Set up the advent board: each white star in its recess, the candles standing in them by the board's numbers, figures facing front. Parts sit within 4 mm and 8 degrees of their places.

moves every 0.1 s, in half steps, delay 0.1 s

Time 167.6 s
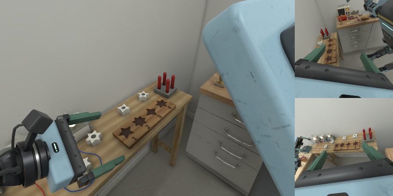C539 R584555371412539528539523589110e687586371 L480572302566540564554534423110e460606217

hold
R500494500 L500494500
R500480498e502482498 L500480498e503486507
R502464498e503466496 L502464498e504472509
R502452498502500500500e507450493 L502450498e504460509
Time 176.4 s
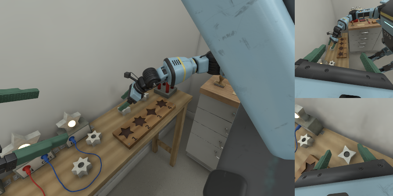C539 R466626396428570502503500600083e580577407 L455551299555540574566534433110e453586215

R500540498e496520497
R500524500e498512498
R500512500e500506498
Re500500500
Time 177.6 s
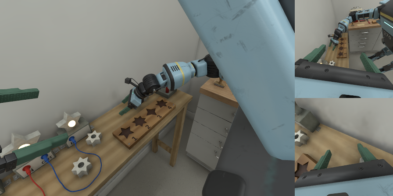C539 R466633396428570502503500600083e580579407 L455551299555540574566534433110e452587215

R516472499
R516484501
R508492500
hold
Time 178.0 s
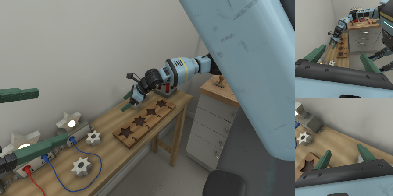C539 R468627396428570502503500600083e583577408 L455551299555540574566534433110e452587215

hold
hold
R514488511500496502500
R528478522500494502500
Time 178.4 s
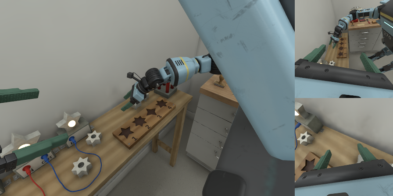C539 R469626396428570501502500600083e584576408 L455551299555540574566534433110e452587215

R537478530500490500500
R539488530500488498500e539480510
R540494533500488500500
R538500532500488500500
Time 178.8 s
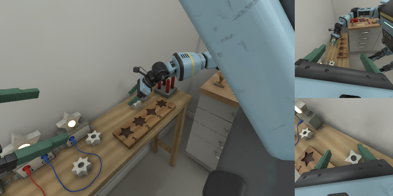C539 R477622402428569496495500600083e592573410 L455551299555540574566534433110e452587215

R537512530500492500500
R530522525500496500500
R518522514
R505512505
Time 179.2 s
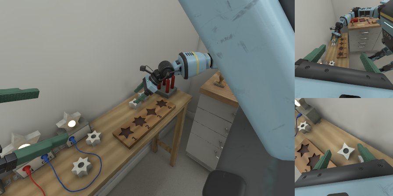C539 R484625408428569493490500599083e599574411 L456551299555540574566534433110e452587215

R500508500
hold
hold
hold
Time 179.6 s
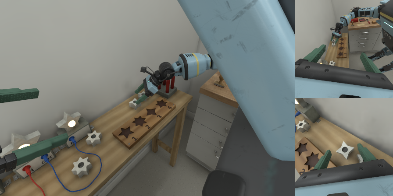C539 R484626408428569493490500599083e600575411 L455551299555540574566534433110e452587215

hold
R488516498500498500500
R478530497
R478538497
R486538499
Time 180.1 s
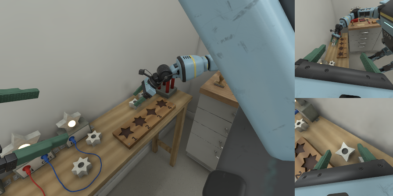C539 R481630408428569492489500599083e597577411 L455551299555540574566534433110e452587215

R494532499
R498522500
R498512500
hold
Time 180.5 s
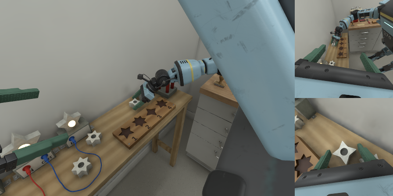C539 R480637408428569492489500599083e594580410 L456551299555540574566534433110e452587215

hold
hold
R502500500500500498460
R502500500500500498460
R500500500500500500460
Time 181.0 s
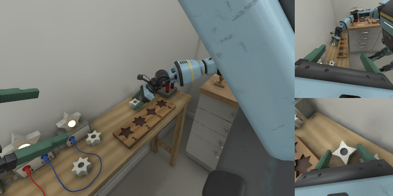C539 R480637408429570492489500599074e594580410 L455551299555540574566534433110e452587215

R500500500500500500460
R500500500500500500490
R500500500500500500490
R500492500500500500490
R500480502
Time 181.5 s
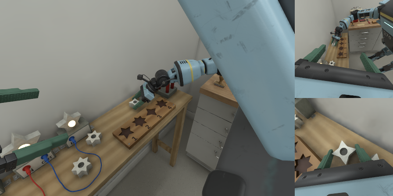C539 R480637408429570492489500599068e594580410 L455551299555540574566534433110e452587215

R500468502500506502500
R502462498500514502500e507474504
R510462492500524500500
R519460488500532498500
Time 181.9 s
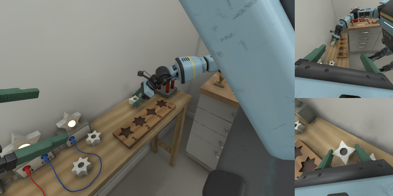C539 R481630408428569497496500600068e595577411 L455551299555540574566534433110e452587215

R526470481500536500500
R529476479500538500500
R531486478500540500500
R533490478500540500500
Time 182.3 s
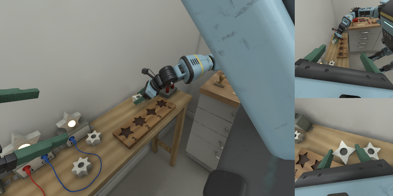C539 R486624404431570517523500597068e599575411 L456551299555540574566534433110e452587215

R534496476500540502500
R534498474500540502500e490506500
R539500471500540500500
R543502468500538500500
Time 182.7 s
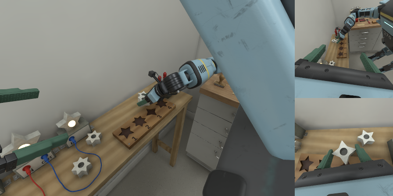C539 R494623398438569537551500586068e598577411 L455551299555540574566534433110e452587215

R541508468500532500500
R534520472498520500500
R522522480
R510518492500502498500
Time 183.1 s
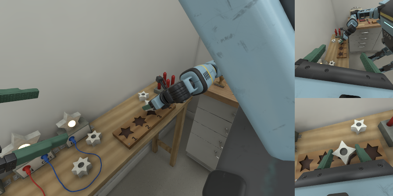C539 R502625393445569547566500575068e595580410 L455551299555540574566534433110e452587215

R502510498
hold
R500502500
hold
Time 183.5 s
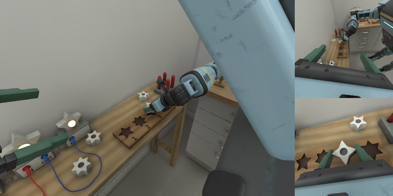C539 R503628392447570548567500575068e594582410 L455551299555540574566534433110e452587215

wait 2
R502508502
R502516502498500502500
R502520502
R502518500e502500500
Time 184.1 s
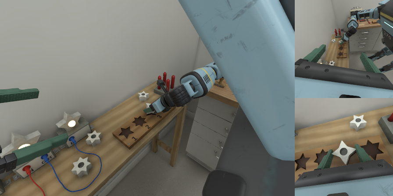C539 R503629392446570548567500575068e595583410 L455551299555540574566534433110e452587215

R500516500
R498514500
R500510500
hold
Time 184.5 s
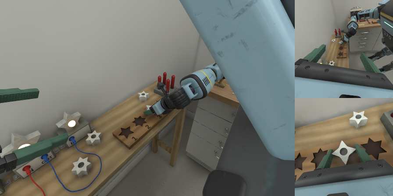C539 R503634392446570547567501575068e595584410 L455551299555540574566534433110e452587215

hold
R500500500
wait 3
R500500500500500500510
R500500500500500500509
hold
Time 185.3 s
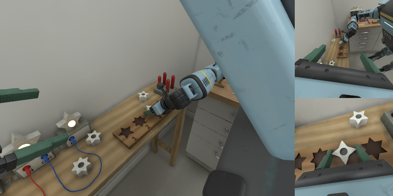C539 R503634392446570547567501575071e595584410 L455551299555540574566534433110e452587215

hold
R500496500
R500486500
R502474500
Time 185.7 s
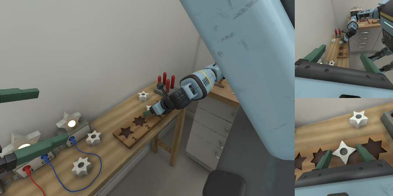C539 R503633392446570547567501575077e595584410 L455551299555540574566534433110e452587215

R502462500
R495458513
R485464542502500500500
R479474571504498503500
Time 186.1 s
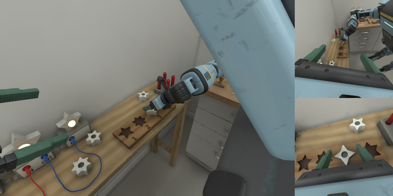C539 R502625394446570547567501575077e596580410 L455551299555540574566534433110e452587215

R476484585505498505500e524482505
R474492587505498505500
R474496587505498505500
R477504579505498505500
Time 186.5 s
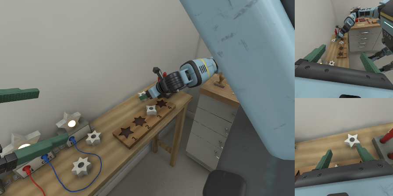C539 R497622412443566549566500576077e600577411 L456551299555540574566534433110e452587215

R484516560
R490522537
R495516515
R499510504
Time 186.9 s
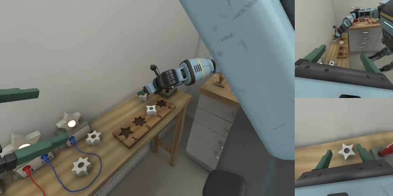C539 R494625423442564550565500576077e601578411 L455551299555540574566534433110e452587215

R500506500
R500504500
hold
hold
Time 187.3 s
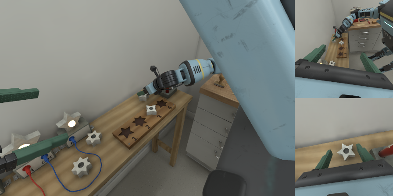C539 R494626424442564550565500576077e601579411 L455551299555540574566534433110e452587215

hold
R493514505
R487530512e488508498
R487538514e484510497
R492536511
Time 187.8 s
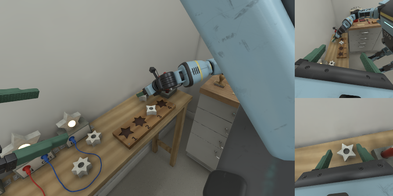C539 R492629425442564550565500576077e599580411 L456551299555540574566534433110e452587215

R495532505
R498524502
R500512500
hold
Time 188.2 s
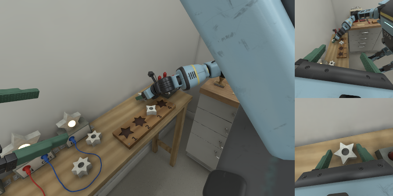C539 R491636426442564550565500576077e597583410 L455551299555540574566534433110e452587215

hold
hold
R500500500500500500460
R500500500500500500460
R500500500500500500460
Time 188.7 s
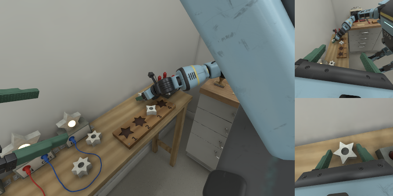C539 R491637426442564550565500576074e597583410 L455551299555540574566534433110e452587215

R500500500500500500460
R500500500500500500490
R500500500500500500490
R500494500500500500490
R500482500
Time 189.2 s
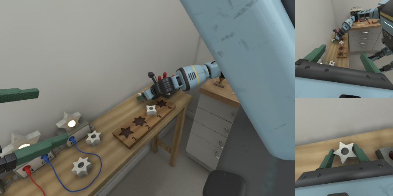C539 R491637426442564550565500576061e597583410 L455551299555540574566534433110e452587215

R498462498500496500500
R496446489500490500500
R488438467500482500500e507466506
R481438435500472500500e501466504
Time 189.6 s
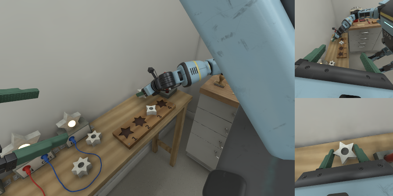C539 R491628424439564547561500579061e599580411 L455551299555540574566534433110e452587215

R476448411500464500500e495472503
R473466403500462500500
R474482401500462500500
R473492403500460502500
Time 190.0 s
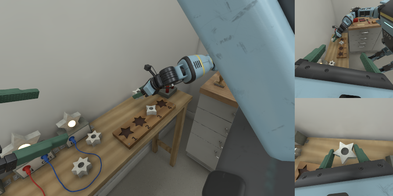C539 R485618406430564530539499592061e598575411 L455551299555540574566534433110e452587215

R473498403500460502500e478494497
R475500403500462500500
R476500401500462500500
R476504397500462500500
